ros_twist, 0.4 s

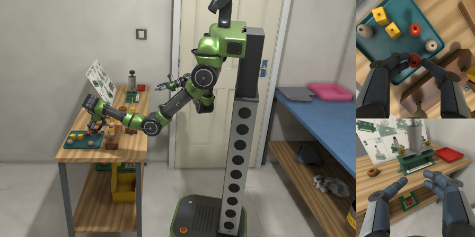R 502 -555 121, 93 -14 -34, -15 -99 0, 32, tips 0 -26 146, 12 24 147, -12 24 147. L 697 104 70, 31 -17 -94, -50 -87 0, 22, tips 0 19 145, 12 -20 146, -12 -20 147. Base. Camera -45 1581 904, 16 -89 -42, -98 -20 4

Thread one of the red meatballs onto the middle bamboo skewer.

right_twist: {linear: {x: 0.000, y: 0.000, z: 0.000}, angular: {x: 0.00, y: 0.00, z: 0.00}}
right_gripper: {position: 0.032}
right_thumb: {thumb_x: 0.000, thumb_y: 0.000, thumb_z: 0.000}
right_index: {index_x: 0.000, index_y: 0.000, index_z: 0.000}
right_middle: {middle_x: 0.000, middle_y: 0.000, middle_z: 0.000}
left_twist: {linear: {x: -0.041, y: -0.111, z: 0.184}, angular: {x: 0.00, y: 0.00, z: 0.38}}
left_gripper: {position: 0.008}
left_thumb: {thumb_x: 0.000, thumb_y: 0.000, thumb_z: 0.000}
left_index: {index_x: 0.000, index_y: 0.000, index_z: 0.000}
left_middle: {middle_x: 0.000, middle_y: 0.000, middle_z: 0.000}
cmd_vel: {linear: {x: 0.000, y: 0.000}, angular: {z: 0.000}}
